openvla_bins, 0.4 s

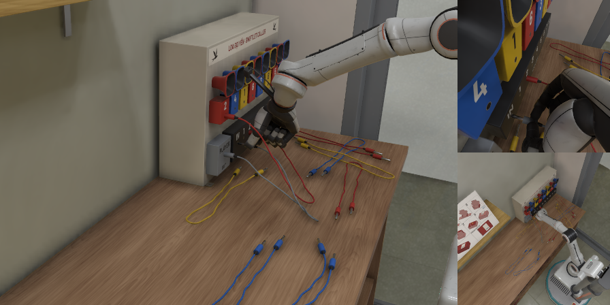R 64 -11 1661, -51 79 36, 40 -15 90, 0, tips 25 52 154, 27 79 156, 9 64 89, -15 61 79, -31 59 72. Base. Camera 684, 4 -93 -37

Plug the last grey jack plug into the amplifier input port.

126 127 128 129 125 129 0 130 135 124 129 122 124 128 128 129 128 128 129 127 128 129 128 128 128
